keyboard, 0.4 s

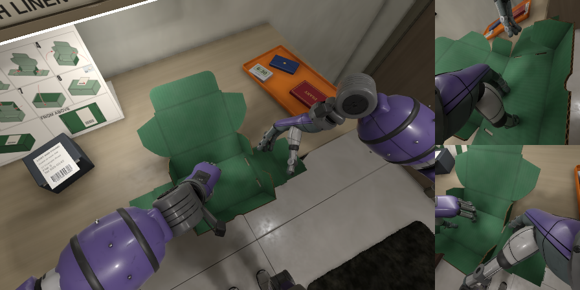R 146 513 237, -25 75 -61, -52 43 74, 96, tips 52 -26 112, 22 108 123, 4 102 125, -13 97 121. L -31 583 176, -5 100 2, -37 0 -93, 50, tips 15 -14 124, 21 -80 125, 4 -79 125, -13 -80 122. Base. Camera 1500, -1 88 47, 100 1 0

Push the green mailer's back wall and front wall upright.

R> a1 r2 i1 q2 j1 thumb 21 2 -10 L> x3 index 0 1 1
